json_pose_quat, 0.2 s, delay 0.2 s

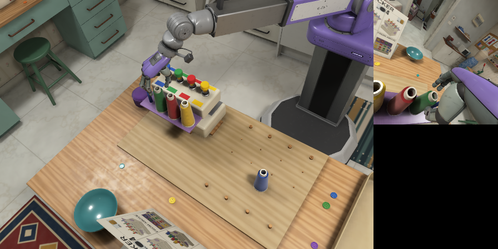R 821 -336 276, 3 -3 -100, 92 -40 4, 48, tips 15 16 122, 24 79 123, 6 79 123, -8 32 78, -18 32 70. Base. Camera 1230 266 1037, -37 -45 -81, -65 75 -11
{"arm": {"position": [0.821, -0.336, 0.276], "rotation": [0.022, 0.836, 0.549, 0.004], "gripper": 0.048, "thumb": [0.015, 0.016, 0.122], "index": [0.024, 0.079, 0.123], "middle": [0.006, 0.079, 0.123], "ring": [-0.008, 0.032, 0.078], "little": [-0.018, 0.032, 0.070]}, "base": [0.000, 0.000, 0.000]}

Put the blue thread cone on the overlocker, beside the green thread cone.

{"arm": {"position": [0.820, -0.269, 0.305], "gripper": 0.049, "middle": [0.006, 0.080, 0.123], "ring": [-0.008, 0.031, 0.078], "little": [-0.018, 0.032, 0.071]}}
